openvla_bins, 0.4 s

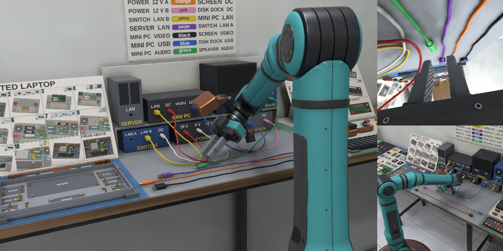R 59 83 1180, -62 74 -26, 55 18 -81, 20. Camera 415, -4 -97 -24

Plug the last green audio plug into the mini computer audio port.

133 136 143 119 124 141 47
